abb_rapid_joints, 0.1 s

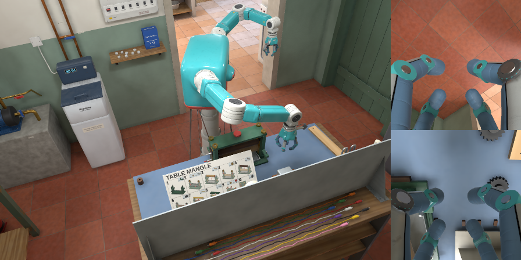R joints 79 85 -90 97 -80 73 -44, 440 -459 195, -2 0 -100, -35 -94 1, 37, tips 0 -25 123, 25 0 123, 0 25 123, -25 0 123. L joints 68 86 -61 115 -82 89 -109, 397 375 262, 0 0 -100, -90 -44 0, 35, tips 0 24 123, 24 0 123, 0 -25 123, -24 0 123. Torso joints 564. Base. Camera 224 -1537 1292, -16 72 -67, 99 14 -8
T_ROB_R: MoveAbsJ [78.5,85.2,-89.6,97.0,-79.6,73.2,-43.9], vmax, fine, tool0;
T_ROB_R: g_MoveTo 37.1;
T_ROB_R: Set_thumb [0.0,-25.4,123.2];
T_ROB_R: Set_index [25.2,0.0,123.3];
T_ROB_R: Set_middle [0.0,25.1,123.0];
T_ROB_R: Set_ring [-25.5,0.0,123.3];
T_ROB_L: MoveAbsJ [67.8,85.8,-61.0,115.1,-81.8,88.6,-108.7], vmax, fine, tool0;
T_ROB_L: g_MoveTo 35.5;
T_ROB_L: Set_thumb [0.0,24.3,122.8];
T_ROB_L: Set_index [24.0,0.0,122.7];
T_ROB_L: Set_middle [0.0,-24.5,122.8];
T_ROB_L: Set_ring [-24.3,0.0,122.8];
Set_torso [564.1];
Set_base [0.0,0.0,0.0];

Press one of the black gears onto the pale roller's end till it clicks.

T_ROB_R: MoveAbsJ [73.6,86.3,-91.3,91.3,-79.2,68.1,-43.7], vmax, fine, tool0;
T_ROB_R: g_MoveTo 37.2;
T_ROB_R: Set_thumb [0.0,-25.6,123.3];
T_ROB_R: Set_index [25.5,0.0,123.4];
T_ROB_R: Set_middle [0.0,25.4,123.1];
T_ROB_R: Set_ring [-25.8,0.0,123.4];
T_ROB_L: MoveAbsJ [67.9,85.6,-61.0,115.1,-81.8,88.7,-108.5], vmax, fine, tool0;
T_ROB_L: g_MoveTo 35.7;
T_ROB_L: Set_thumb [0.0,23.6,122.8];
T_ROB_L: Set_index [24.5,0.0,122.6];
T_ROB_L: Set_middle [0.0,-24.7,122.8];
T_ROB_L: Set_ring [-24.4,0.0,122.7];
Set_base [-0.2,-0.1,0.0];
